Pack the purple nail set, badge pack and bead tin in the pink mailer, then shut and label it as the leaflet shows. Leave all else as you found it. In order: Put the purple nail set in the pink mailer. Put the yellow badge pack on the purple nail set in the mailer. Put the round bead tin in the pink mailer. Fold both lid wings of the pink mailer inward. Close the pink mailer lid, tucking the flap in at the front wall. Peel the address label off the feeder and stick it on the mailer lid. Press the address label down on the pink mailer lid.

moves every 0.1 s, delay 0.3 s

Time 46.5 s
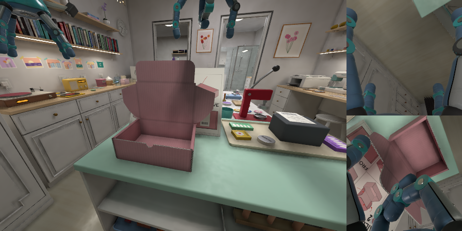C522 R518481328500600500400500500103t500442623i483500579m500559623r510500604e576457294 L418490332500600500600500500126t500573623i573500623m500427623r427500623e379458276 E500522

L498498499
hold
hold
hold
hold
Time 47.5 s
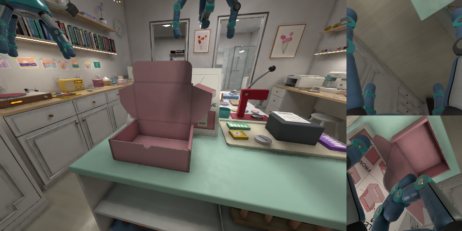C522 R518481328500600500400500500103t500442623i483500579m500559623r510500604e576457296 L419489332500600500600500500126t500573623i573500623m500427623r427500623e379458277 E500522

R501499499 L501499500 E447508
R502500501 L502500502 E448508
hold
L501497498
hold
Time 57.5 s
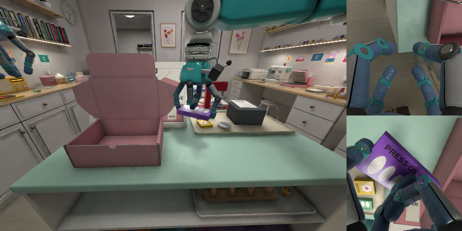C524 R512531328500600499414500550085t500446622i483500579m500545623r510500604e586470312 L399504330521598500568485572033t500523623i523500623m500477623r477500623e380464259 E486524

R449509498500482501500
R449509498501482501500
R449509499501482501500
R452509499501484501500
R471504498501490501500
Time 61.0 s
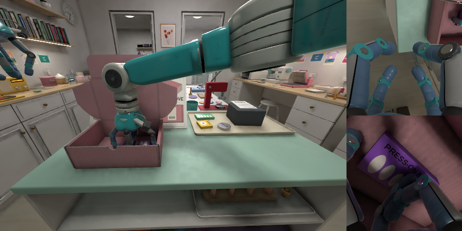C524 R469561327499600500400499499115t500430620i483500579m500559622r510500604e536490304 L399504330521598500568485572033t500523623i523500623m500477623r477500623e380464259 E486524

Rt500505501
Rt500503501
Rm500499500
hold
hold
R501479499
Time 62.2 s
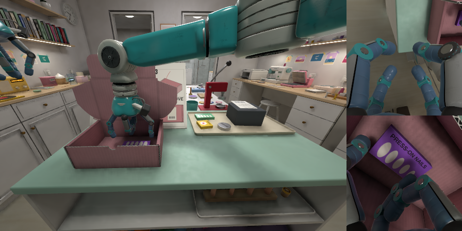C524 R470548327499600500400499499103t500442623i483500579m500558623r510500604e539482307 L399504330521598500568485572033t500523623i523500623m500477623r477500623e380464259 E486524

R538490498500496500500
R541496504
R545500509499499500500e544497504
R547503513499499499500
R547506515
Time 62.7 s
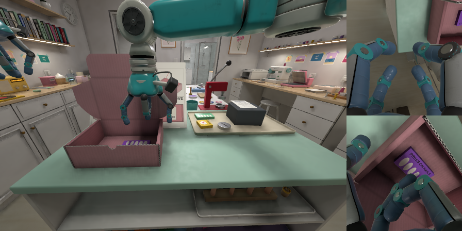C524 R488536325499600501400499491103t500442623i483500579m500558623r510500604e562475314 L399504330521598500568485572033t500523623i523500623m500477623r477500623e380464259 E486524

R546507516
R545507516
R543507518
R540507522500499500500
R534506526
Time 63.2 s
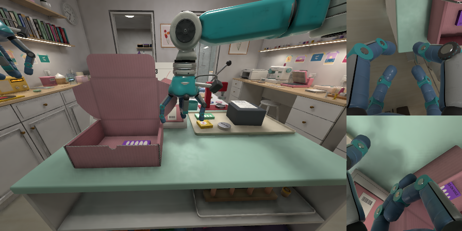C524 R511538332500600500400500490103t500442623i483500579m500558623r510500604e580475313 L399504330521598500568485572033t500523623i523500623m500477623r477500623e380464259 E486524

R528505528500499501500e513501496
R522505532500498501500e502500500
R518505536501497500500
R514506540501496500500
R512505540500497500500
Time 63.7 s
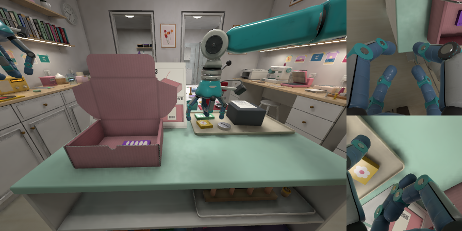C524 R531543345500600500401499489103t500442623i483500579m500558623r510500604e594476310 L399504330521598500568485572033t500523623i523500623m500477623r477500623e380464259 E486524

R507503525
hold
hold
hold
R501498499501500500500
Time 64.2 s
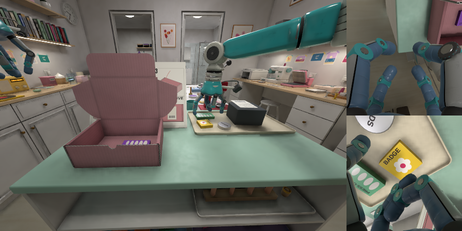C524 R539546363500600499401499484103t500442623i483500579m500558623r510500604e588479311 L399504330521598500568485572033t500523623i523500623m500477623r477500623e380464259 E486524

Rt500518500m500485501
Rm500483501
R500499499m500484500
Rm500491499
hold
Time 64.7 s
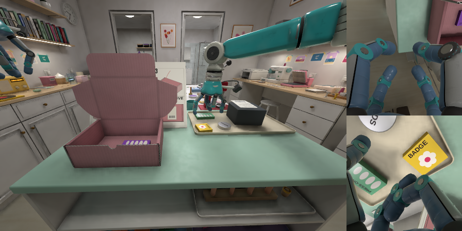C524 R539546363500600500401500484098t500445624i483500579m500557623r510500604e589478311 L399504330521598500568485572033t500523623i523500623m500477623r477500623e380464259 E486524

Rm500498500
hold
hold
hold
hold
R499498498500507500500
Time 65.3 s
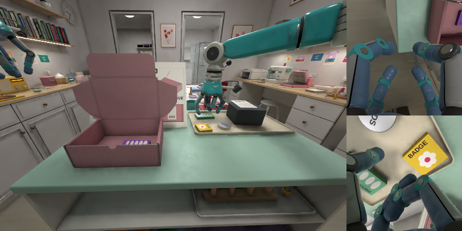C524 R539546363500600500401500484067t500460623i483500579m500540623r510500604e588479311 L399504330521598500568485572033t500523623i523500623m500477623r477500623e380464259 E486524

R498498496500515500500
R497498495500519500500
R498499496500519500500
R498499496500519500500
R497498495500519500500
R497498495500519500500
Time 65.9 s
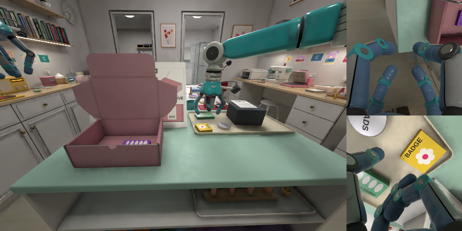C524 R538546362500600500400500502066t500460623i483500579m500540623r510500604e589479311 L399504330521598500568485572033t500523623i523500623m500477623r477500623e380464259 E486524

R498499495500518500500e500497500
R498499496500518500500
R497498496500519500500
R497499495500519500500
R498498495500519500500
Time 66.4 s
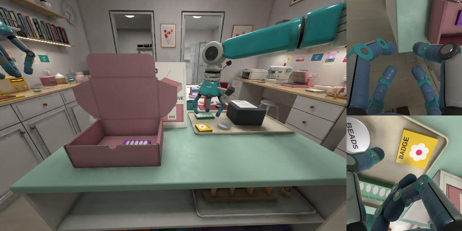C524 R536546360500600500407500537066t500460623i483500579m500540623r510500604e589479311 L399504330521598500568485572033t500523623i523500623m500477623r477500623e380464259 E486524

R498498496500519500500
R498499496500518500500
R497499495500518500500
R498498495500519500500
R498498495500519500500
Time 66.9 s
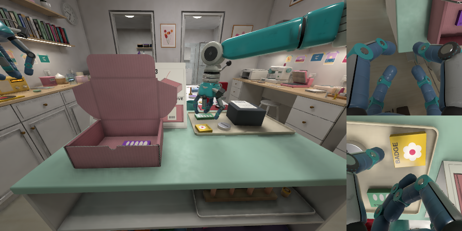C524 R535546359500600500426500567066t500460623i483500579m500540623r510500604e589479311 L399504330521598500568485572033t500523623i523500623m500477623r477500623e380464259 E486524

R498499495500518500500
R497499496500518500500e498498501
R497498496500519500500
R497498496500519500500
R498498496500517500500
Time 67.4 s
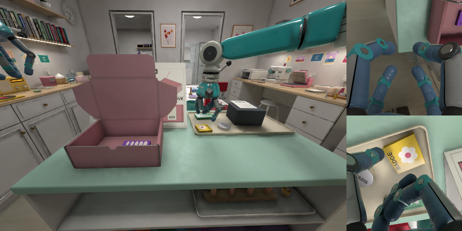C524 R533547356500600500454500589066t500460623i483500579m500540623r510500604e589479311 L399504330521598500568485572033t500523623i523500623m500477623r477500623e380464259 E486524

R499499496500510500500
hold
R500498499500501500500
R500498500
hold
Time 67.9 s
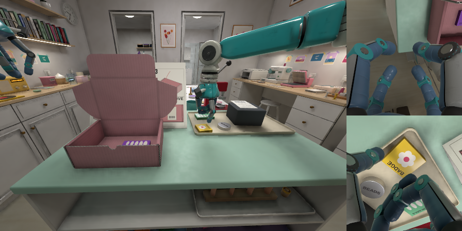C524 R532546355500600500482500598066t500460623i483500579m500540623r510500604e589479311 L399504330521598500568485572033t500523623i523500623m500477623r477500623e380464259 E486524

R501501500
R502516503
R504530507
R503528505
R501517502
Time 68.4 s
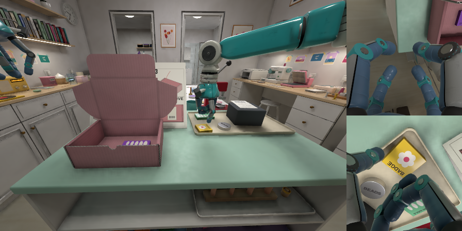C524 R532547355500600500483500599066t500460623i483500579m500540623r510500604e589479311 L399504330521598500568485572033t500523623i523500623m500477623r477500623e380464259 E486524

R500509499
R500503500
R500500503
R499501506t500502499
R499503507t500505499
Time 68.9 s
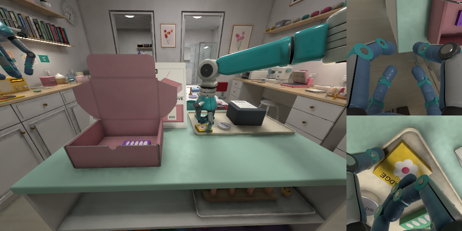C524 R533559357500600500483500599067t500460623i483500579m500540623r510500604e586486311 L399504330521598500568485572033t500523623i523500623m500477623r477500623e380464259 E486524

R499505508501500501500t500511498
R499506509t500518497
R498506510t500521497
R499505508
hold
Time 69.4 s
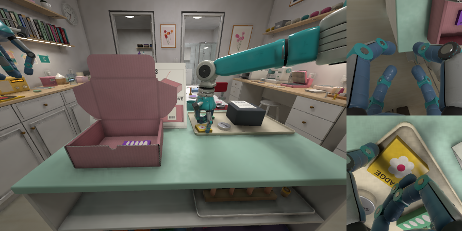C524 R533559360500600499483501599074t500452623i483500579m500540623r510500604e583487312 L399504330521598500568485572033t500523623i523500623m500477623r477500623e380464259 E486524

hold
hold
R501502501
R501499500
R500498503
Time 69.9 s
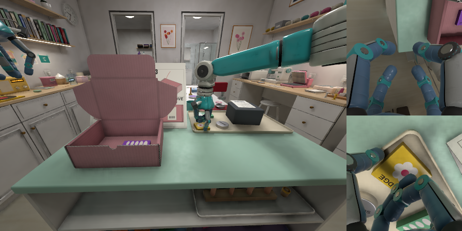C523 R532559362500600498483502599066t500460622i483500579m500540623r510500604e581487312 L399504330521598500568485572033t500523623i523500623m500477623r477500623e380464259 E486524

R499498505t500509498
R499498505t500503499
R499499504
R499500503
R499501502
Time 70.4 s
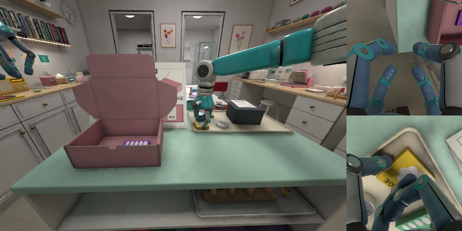C524 R532559362500600499483501599054t500473620i483500579m500540623r510500604e581487312 L399504330521598500568485572033t500523623i523500623m500477623r477500623e380464259 E486524

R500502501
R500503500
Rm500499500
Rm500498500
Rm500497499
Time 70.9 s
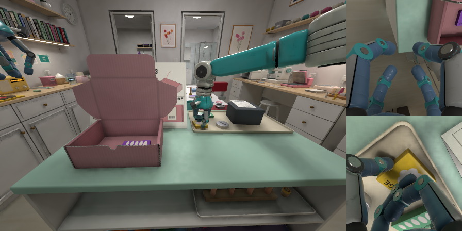C524 R532560364500600500483500599053t500474620i483500579m500540623r510500604e579488312 L399504330521598500568485572033t500523623i523500623m500477623r477500623e380464259 E486524

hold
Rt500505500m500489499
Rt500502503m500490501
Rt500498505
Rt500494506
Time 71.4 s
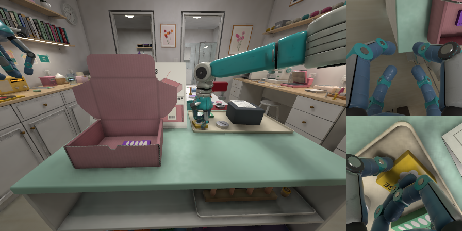C524 R531561364500600500483500599053t500474620i483500579m500540623r510500604e579488312 L399504330521598500568485572033t500523623i523500623m500477623r477500623e380464259 E486524

Rt500491504
Rt500492501
Rt500493497
Rt500494495m500496500
Rt500496495m500497500
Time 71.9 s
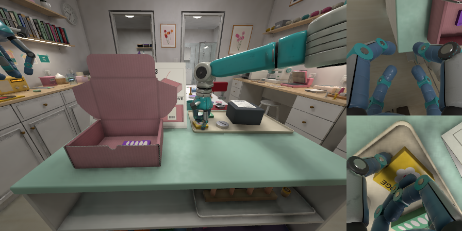C524 R531561364500600500483500599052t500468626i483500579m500534624r510500604e579488312 L399504330521598500568485572033t500523623i523500623m500477623r477500623e380464259 E486524

Rt500505497
Rt500507500m500498500
R501499499t500507502m500496500
Rt500510502
Rt500514501
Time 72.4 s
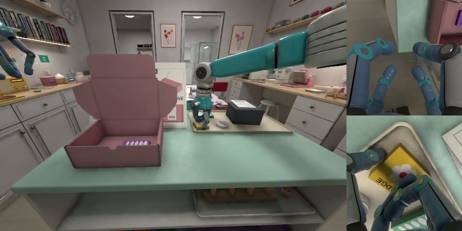C524 R531561364500600500483500599055t500461621i483500579m500530624r510500604e579488312 L399504330521598500568485572033t500523623i523500623m500477623r477500623e380464259 E486524

R500496499t500516499
R500492499t500517497e500493502
R499483496t500514495
R498475489t500509494
R494476473500501500500
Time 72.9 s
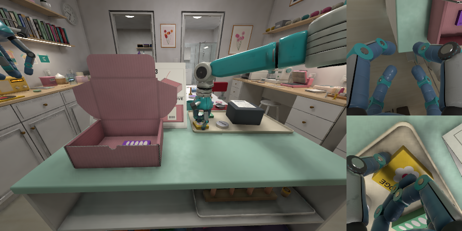C524 R532560364500600500483500599050t500470625i483500579m500534626r510500604e579488312 L399504330521598500568485572033t500523623i523500623m500477623r477500623e380464259 E486524

R491480460500502500500
R488483454500502500500
R485483454499502500500
R480483457499502499500
R475483461499502499500e490490503
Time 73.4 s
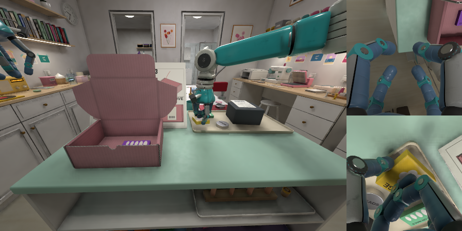C524 R529550354500600501485499599050t500475622i483500579m500538626r510500604e587481312 L399504330521598500568485572033t500523623i523500623m500477623r477500623e380464259 E486524

R470483466e483492504
R465484471500501500500e475494505
R460485478e467495505
R457488483500501500500e460496504
R455491489500502500500
